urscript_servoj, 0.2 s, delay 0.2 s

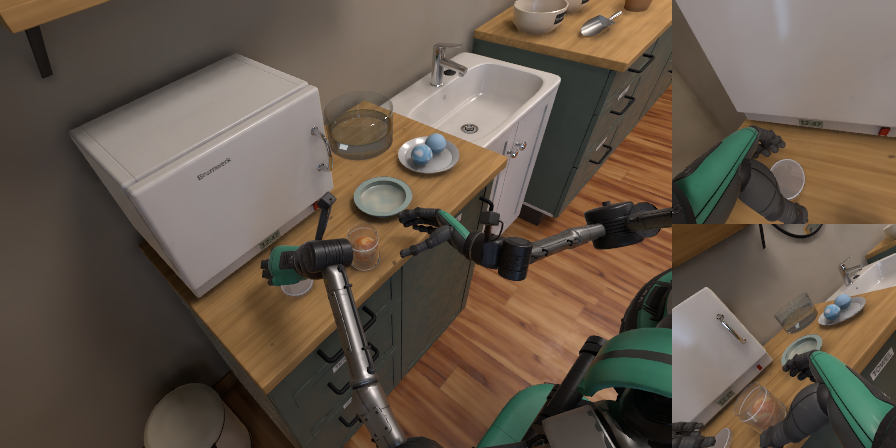R joints 44 17 -65 116 -29 -81 144, 529 68 85, 72 63 -29, 66 -75 0, 88, tips 15 -5 124, 21 98 126, 4 98 126, -13 99 122, -28 99 105. L joints 58 47 -36 95 39 -75 73, 652 269 69, 25 -36 -90, -82 -58 0, 86, tips 15 4 124, 21 -97 126, 4 -97 125, -13 -98 122, -27 -98 106. Torso joints 231. Camera 174 521 727, 55 -42 -72, -70 -71 -11
servoj([0.7712, 0.2950, -1.1318, 2.0265, -0.4982, -1.4109, 2.5185]) # right
rq_move(22) # right
set_thumb([0.015, -0.005, 0.124]) # right
set_index([0.021, 0.098, 0.126]) # right
set_middle([0.004, 0.098, 0.126]) # right
set_ring([-0.013, 0.099, 0.122]) # right
set_little([-0.028, 0.099, 0.105]) # right
servoj([1.0084, 0.8145, -0.6369, 1.6530, 0.6788, -1.3048, 1.2707]) # left
rq_move(26) # left
set_thumb([0.015, 0.004, 0.124]) # left
set_index([0.021, -0.097, 0.126]) # left
set_middle([0.004, -0.097, 0.125]) # left
set_ring([-0.013, -0.098, 0.122]) # left
set_little([-0.027, -0.098, 0.106]) # left
set_torso([0.231])

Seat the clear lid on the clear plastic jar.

servoj([0.7712, 0.2957, -1.1318, 2.0272, -0.4980, -1.4100, 2.5184]) # right
rq_move(23) # right
set_thumb([0.015, -0.005, 0.125]) # right
set_middle([0.004, 0.099, 0.126]) # right
servoj([1.0707, 0.7809, -0.6684, 1.5688, 0.6729, -1.3400, 1.1925]) # left
rq_move(25) # left
set_thumb([0.015, 0.005, 0.124]) # left
set_little([-0.027, -0.098, 0.105]) # left
